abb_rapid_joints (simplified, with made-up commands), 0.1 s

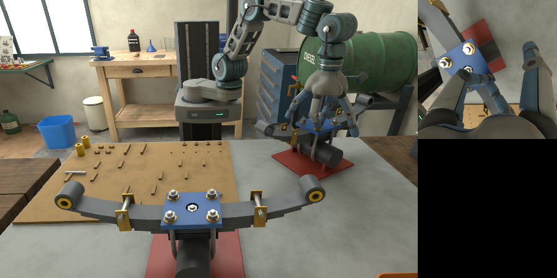R joints -55 22 27 81 -1 72 79, 522 371 167, 0 0 -100, 70 -72 0, 0, tips 0 -10 154, 101 0 155, 0 9 154, -98 0 155. Torso joints 592. Base. Camera 1216 36 487, -89 1 -46, 2 100 -2
MoveAbsJ [-54.7,22.2,26.9,80.7,-0.7,72.3,78.8], v10, fine, tool0;
g_MoveTo 0.0;
Set_thumb [0.0,-9.6,153.5];
Set_index [100.6,0.0,154.7];
Set_middle [0.0,8.8,153.9];
Set_ring [-98.0,0.0,155.3];
Set_torso [591.7];
Set_base [0.0,0.0,0.0];

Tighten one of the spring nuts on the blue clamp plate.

MoveAbsJ [-55.9,23.7,27.3,80.4,-0.6,72.2,89.9], v60, fine, tool0;
Set_thumb [0.0,15.8,134.8];
Set_index [100.2,0.0,154.9];
Set_middle [0.0,-28.3,119.8];
Set_ring [-98.3,0.0,155.1];
